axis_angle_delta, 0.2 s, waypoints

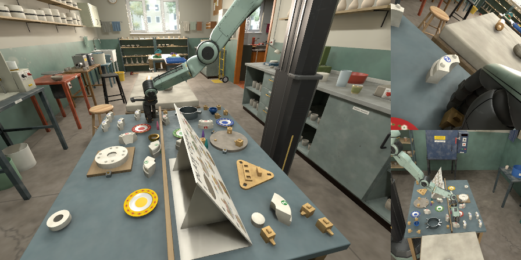R 683 -98 22, 0 0 -100, 35 -94 0, 23, tips 20 35 149, 31 77 150, 8 77 150, -13 48 80. Base. Camera 362 920 501, 2 -88 -48, -100 -2 -1

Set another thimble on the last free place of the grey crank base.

position: 0.0 0.0 0.0; gripper: 0.8; thumb: 0.0 0.6 -0.2; index: -0.1 -0.2 -0.1; middle: 0.0 -0.3 -0.2; ring: 0.0 0.0 -0.1
base: 0.0 0.0 0.0
